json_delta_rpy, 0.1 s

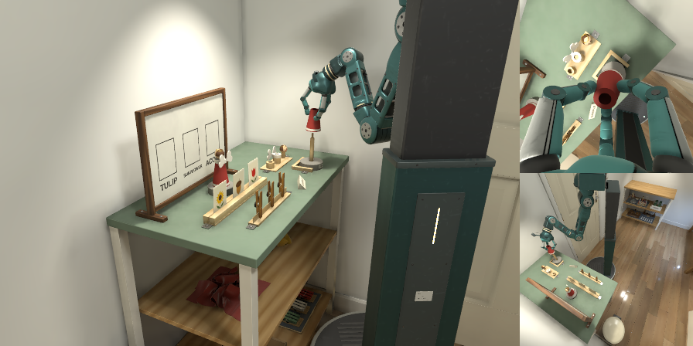R 425 214 214, 21 18 -96, -34 -91 -25, 34, tips 0 -26 152, 23 14 152, -21 12 152. Base. Camera -1028 458 548, 93 -2 -36, -3 -100 -1

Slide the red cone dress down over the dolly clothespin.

{"arm": {"position": {"x": 0.0, "y": -0.2, "z": -1.3}, "grip": 0.13}}
